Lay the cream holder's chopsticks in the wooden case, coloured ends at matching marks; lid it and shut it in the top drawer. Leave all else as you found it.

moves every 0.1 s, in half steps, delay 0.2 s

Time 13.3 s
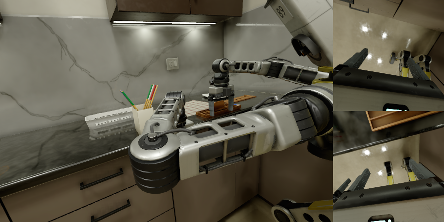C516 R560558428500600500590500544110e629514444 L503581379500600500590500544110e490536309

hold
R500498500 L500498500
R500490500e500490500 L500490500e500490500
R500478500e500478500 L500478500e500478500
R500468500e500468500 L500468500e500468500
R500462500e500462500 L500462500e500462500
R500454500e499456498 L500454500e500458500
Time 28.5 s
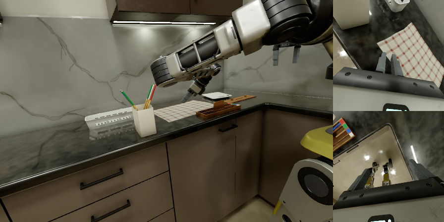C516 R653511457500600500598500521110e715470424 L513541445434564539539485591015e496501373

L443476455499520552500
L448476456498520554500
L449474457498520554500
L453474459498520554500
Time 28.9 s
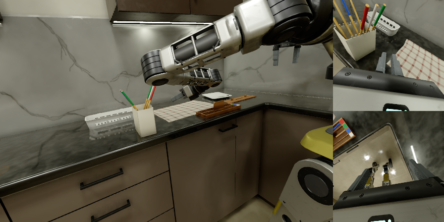C516 R653511457500600500598500521110e715470424 L500536435421534551555505583015e490497360

L456474461500520555500
L459476464499518552500
L468480472500516543500
L479484481501512532500
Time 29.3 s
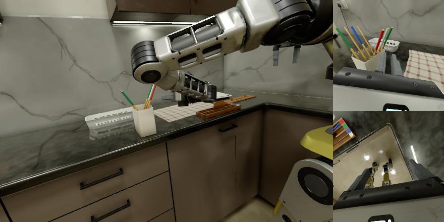C516 R653511457500600500598500521110e715470424 L491531427421506561560528575015e488494349

L491492489499506516500
hold
L500498500502500501500
L499500502
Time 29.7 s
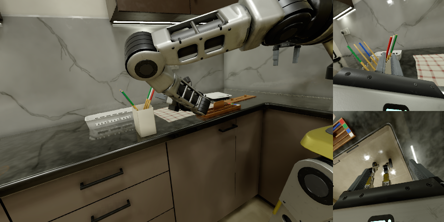C516 R653511457500600500598500521110e715470424 L486528422428488568558543569015e487491342

hold
L496500502
L485496512
L473494523
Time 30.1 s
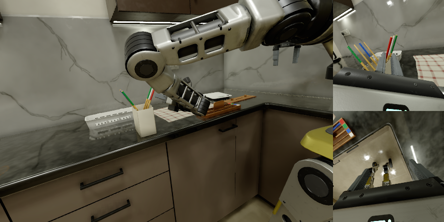C516 R653511457500600500598500521110e715470424 L486528422428487568558543569015e487491342

L470494528
L473496526
L483498518e499494509
L491498511497500501485
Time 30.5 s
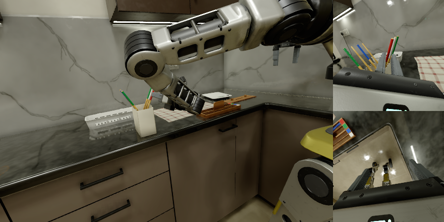C516 R653511457500600500598500521110e715470424 L481527426428487568558543570015e487490342

hold
L498500499500498500500
hold
L502496501
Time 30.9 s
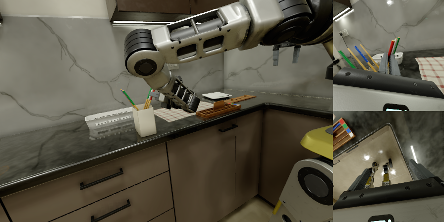C516 R653511457500600500598500521110e715470424 L478526429428487568558543569006e487490343

L506466502501500498500
L511428505502500494500
L513400506503500492500
L514384507504502493500
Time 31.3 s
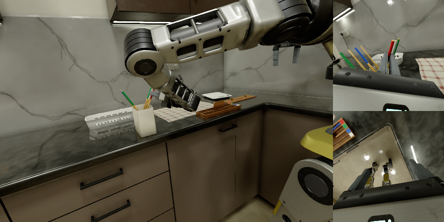C516 R652512457500600500598500521110e715470424 L479523429427487567557543570006e487489342

L516380508503502492500
L522386514497504491500
L550418538482512491500
L577458561466522490500
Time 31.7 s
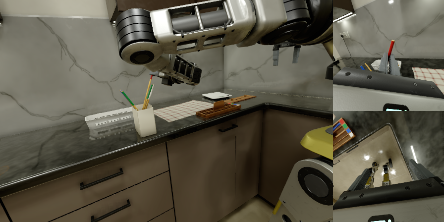C516 R653511457500600500598500521110e715470424 L482499431427491568560538570006e486482335

L595500570458528491500
L602532570456530495500e501494589
L603552566453530498500
L602560560453532498500
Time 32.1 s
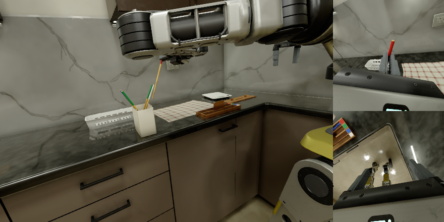C516 R653512457500600500598500521110e715470424 L497488442438512577572546551006e486481343

L601568557453532498500
L598572555454532501500
Re500502500 L597574552456532502500e535498588
L597576550457532503500e541494587
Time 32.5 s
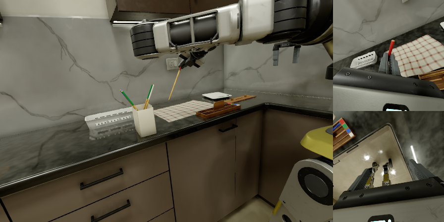C516 R653511457500600500598500521110e715470424 L520501456457541580581557514006e489480364

Re501496498 L593574547457532503500
L593576545455532504500
L593576545455530504500
L593576545456530505500
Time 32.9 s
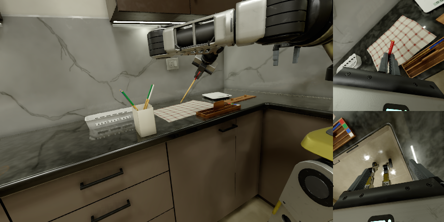C516 R653512457500600500598500521110e715470424 L541518467474566570578557475006e499480384

L591574543455532506500
L586572540455532506500
L575562535459528504500
L566554531463524505500
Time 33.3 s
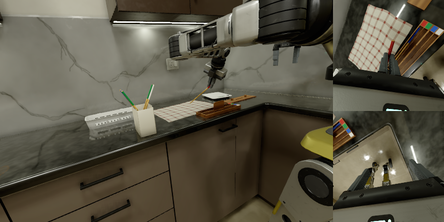C516 R653511457500600500598500521110e715470424 L562535477485587547566544439006e517483402

L558546529468522505500
L548540525472518506500
L534528518479512506500
L516514508491506503500
